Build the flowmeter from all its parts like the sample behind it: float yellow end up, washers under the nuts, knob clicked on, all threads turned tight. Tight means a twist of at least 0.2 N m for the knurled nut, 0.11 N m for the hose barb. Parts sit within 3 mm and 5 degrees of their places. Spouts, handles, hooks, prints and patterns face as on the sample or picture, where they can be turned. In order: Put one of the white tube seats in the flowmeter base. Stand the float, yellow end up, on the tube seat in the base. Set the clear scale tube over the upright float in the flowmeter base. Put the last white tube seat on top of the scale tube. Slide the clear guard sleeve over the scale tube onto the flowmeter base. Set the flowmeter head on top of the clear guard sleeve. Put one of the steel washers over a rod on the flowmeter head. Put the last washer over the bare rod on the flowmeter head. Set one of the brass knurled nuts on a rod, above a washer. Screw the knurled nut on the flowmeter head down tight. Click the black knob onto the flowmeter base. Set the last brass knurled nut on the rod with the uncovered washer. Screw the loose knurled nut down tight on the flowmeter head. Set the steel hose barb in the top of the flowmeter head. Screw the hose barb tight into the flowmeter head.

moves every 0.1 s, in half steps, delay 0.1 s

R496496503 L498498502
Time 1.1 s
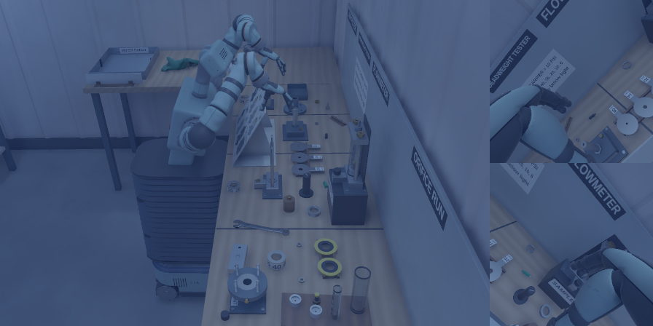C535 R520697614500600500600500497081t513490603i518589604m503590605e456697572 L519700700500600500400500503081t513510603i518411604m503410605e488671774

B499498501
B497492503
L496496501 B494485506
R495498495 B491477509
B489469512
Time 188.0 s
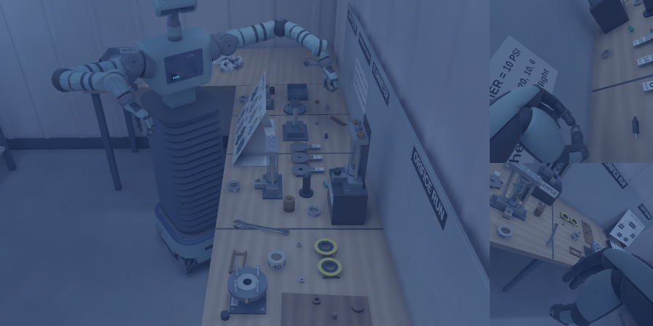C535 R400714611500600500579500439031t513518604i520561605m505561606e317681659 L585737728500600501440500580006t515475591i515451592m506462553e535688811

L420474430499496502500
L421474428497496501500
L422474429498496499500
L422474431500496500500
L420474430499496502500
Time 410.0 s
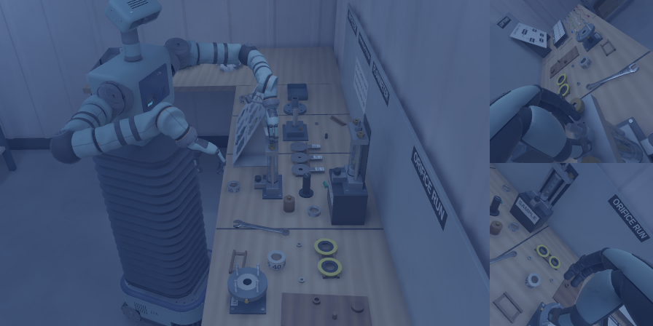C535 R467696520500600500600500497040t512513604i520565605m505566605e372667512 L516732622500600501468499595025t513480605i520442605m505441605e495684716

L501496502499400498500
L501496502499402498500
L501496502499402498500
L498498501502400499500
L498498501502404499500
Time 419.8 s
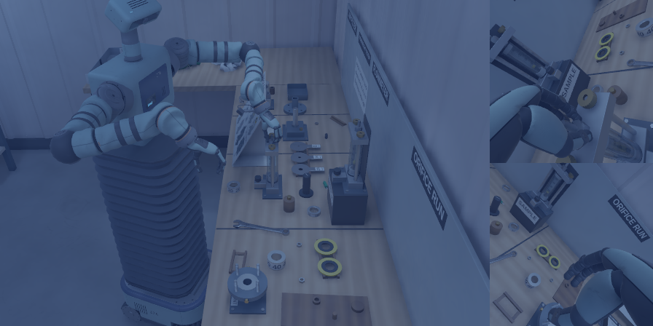C535 R467696520500600500600500497040t512513604i520565605m505566605e372667512 L516735622500600500424500565012t520473603i519446605m503449605e496680711

hold
L498496501
hold
Lt490483493i499509497m501509495
Lt495494499i500503499m501503499
Lt500501500i500499500m500499500
Li500499500m500498500
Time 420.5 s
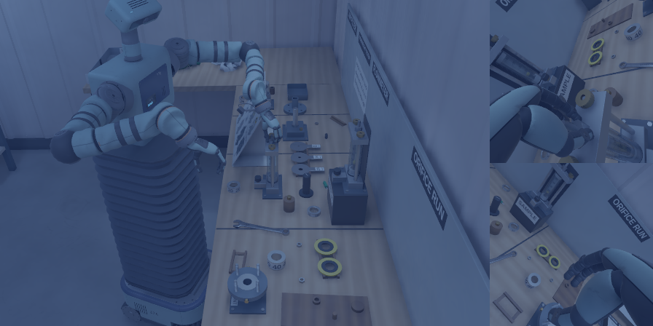C535 R467696520500600500600500497040t512513604i520565605m505566605e372667512 L516735622501600500428500570012t522473603i520446605m503450605e496680712

Lt499502500i500498500m500497500
Lt499502500i500497500m500497500
L498498504t497506500i500495500m500493500
Lt493507501m501492500
L499498503t492506501i500498500m502494500
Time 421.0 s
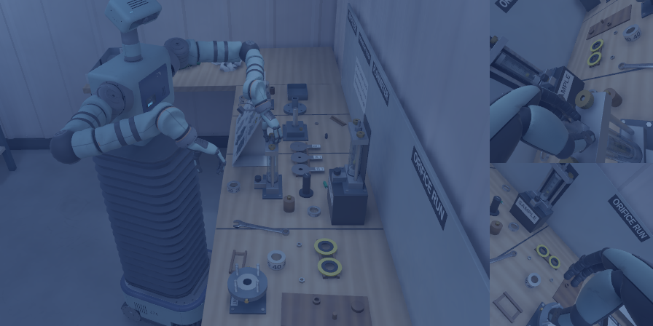C535 R467696520500600500600500497040t512513604i520565605m505566605e372667512 L516735622500600500429500570022t521477604i520441605m503443605e496680712

Lm502498500
Lt496501500
hold
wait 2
L499494503
L499486503
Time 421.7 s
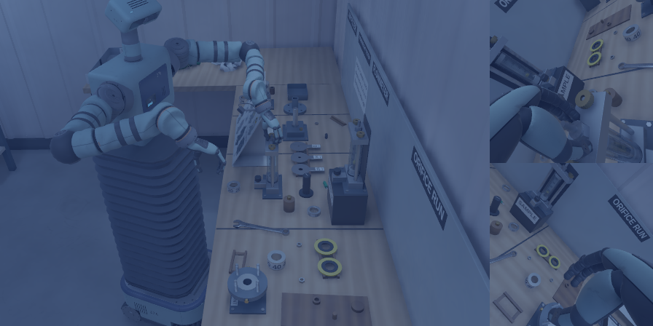C535 R467696520500600500600500497040t512513604i520565605m505566605e372667512 L516735622500600500429500570029t513481604i520440605m505440605e496680712

L498476504
L497460502
L499446503500502500500
L504438514500504500500
L507434528500506500500
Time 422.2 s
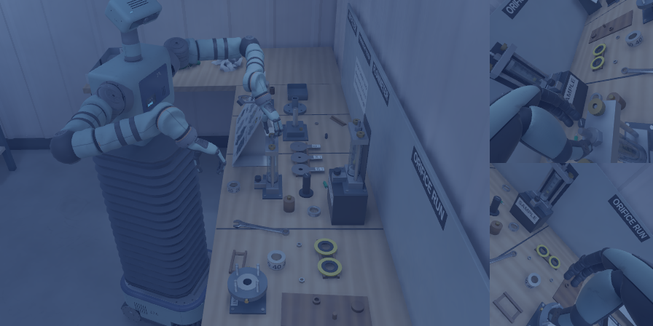C535 R467696520500600500600500497040t512513604i520565605m505566605e372667512 L516725622500600500430500571029t513481604i520440605m505440605e496676713

L516440551501508502500
L526444573500510500500
L529446585500510500500
L531448589500510500500
L531448589500510500500
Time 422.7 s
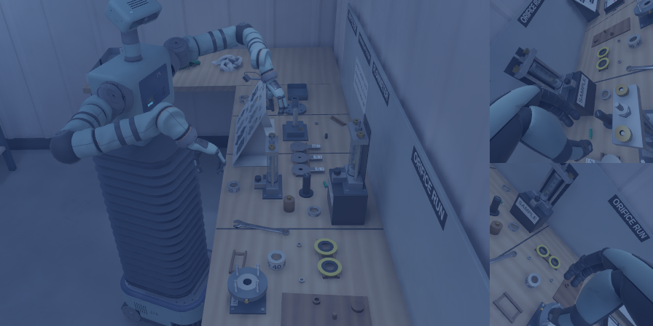C535 R467696520500600500600500497040t512513604i520565605m505566605e372667512 L522710639500600500436500577029t513481604i520440605m505440605e491666727

L530446587501510502500
L530446584501510502500
L530448584500512500500
L531448586500512500500
L530446587500510500500
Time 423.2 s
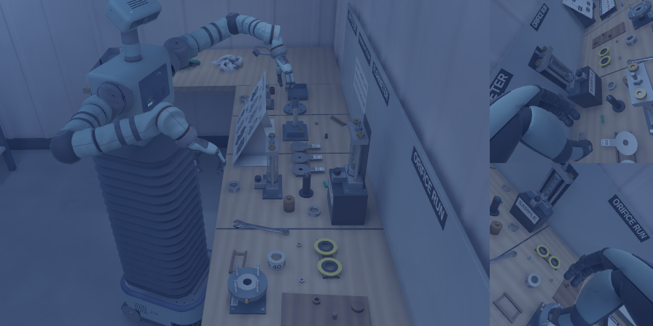C535 R467696520500600500600500497040t512513604i520565605m505566605e372667512 L531696663500600499444500583029t513481604i520440605m505440605e480659743

L530446587502510499500
L529448585502510499500
L524454574501508502500
L521462560501506502500
L515474542502506499500
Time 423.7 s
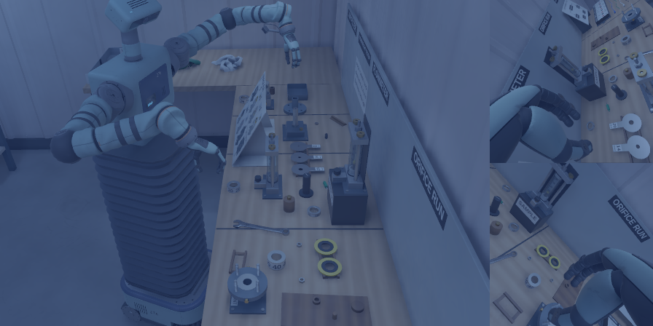C535 R467696521500600500600500497040t512513604i520565605m505566605e372667512 L539683685500600499452500588029t513481604i520440605m505440605e474656749

L508482526
L503490512
L498494504
hold
hold
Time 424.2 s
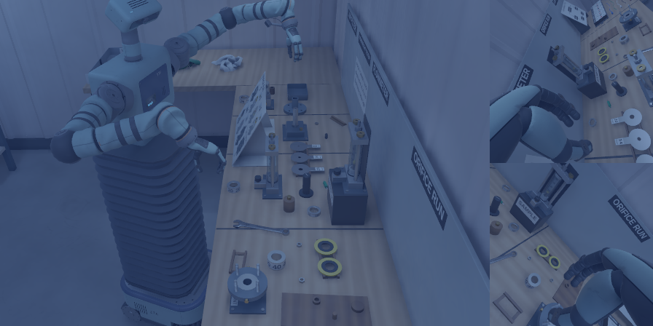C535 R467696521500600500600500497040t512513604i520565605m505566605e372667512 L541680690500600500454500589029t513481604i520440605m505440605e474655749

hold
hold
hold
L497498499
hold
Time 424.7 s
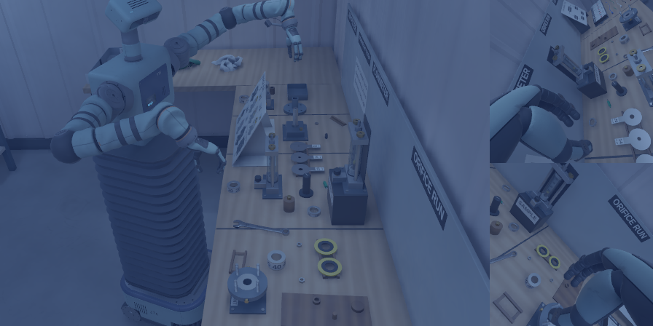C535 R467696520500600500600500497040t512513604i520565605m505566605e372667512 L541680690500600500454500589029t513481604i520440605m505440605e473655749

hold
hold
hold
hold
hold
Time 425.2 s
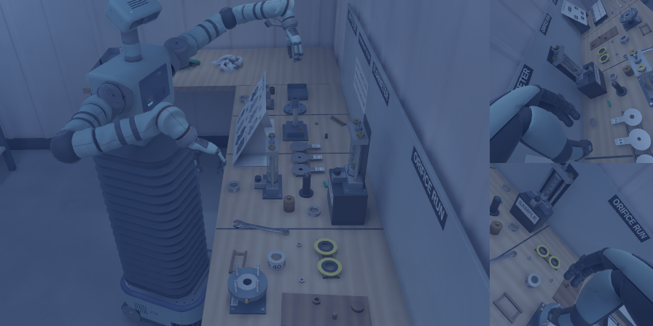C535 R467696521500600500600500497040t512513604i520565605m505566605e372667512 L541680690500600500454500589029t513481604i520440605m505440605e474655749

done
